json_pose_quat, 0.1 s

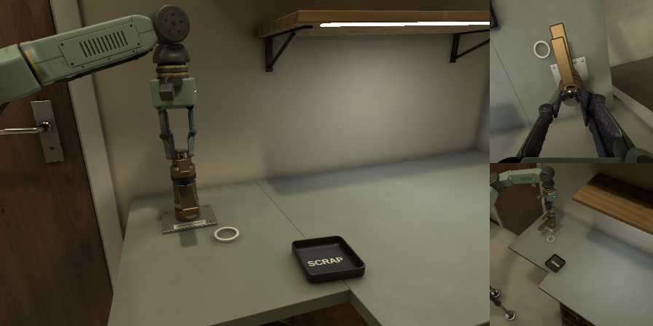R 722 -104 173, 0 1 -100, 0 100 1, 32. Camera 86 -233 339, 95 -1 -31, -3 -100 -4
{"arm": {"position": [0.722, -0.104, 0.173], "rotation": [0.001, 0.001, 1.000, 0.003], "gripper": 0.032}}

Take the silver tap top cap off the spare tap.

{"arm": {"position": [0.722, -0.104, 0.177], "rotation": [0.001, 0.001, 1.000, 0.001], "gripper": 0.000}}
